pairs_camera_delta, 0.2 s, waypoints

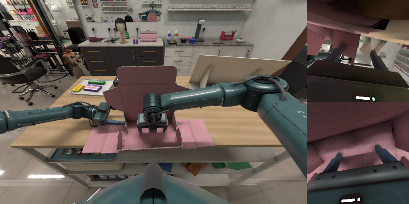R -4 132 521, -1 59 81, 100 -2 3, 101. L -149 68 544, 97 13 19, -5 -67 74, 80. Base. Head 0 41. Camera 1299, 0 -75 -66

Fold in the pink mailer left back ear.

R: position x=+0 y=+9 z=+8 rotation rx=-0.4 ry=-0.1 rz=+0.0 grip=+1 | L: position x=+20 y=+0 z=+0 rotation rx=-0.8 ry=-0.2 rz=+0.3 grip=-39 | base forward=+0 left=+0 turn_left=+0.0 | head pan=-0.1 tilt=+0.0
